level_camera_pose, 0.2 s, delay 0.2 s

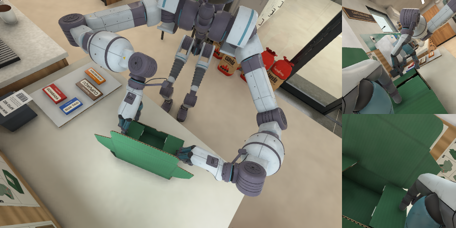R -67 651 317, -3 99 -14, -42 -14 -90, 42, tips 24 15 153, 21 101 155, 9 54 93. L 152 651 183, -49 86 17, 80 52 -30, 14, tips 21 -33 153, 23 -81 154, 9 -54 93. Base. Camera 740, 14 85 50, 99 -16 0
R483663329497599486458486410042t500500500i500500500m500500500 L538663296451586517580552470014t500500500i500500500m500500500 B500500500

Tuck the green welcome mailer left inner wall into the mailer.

R483666329499599489458489410043t500501500i501502501 L535667297469594511589533467016i499497500
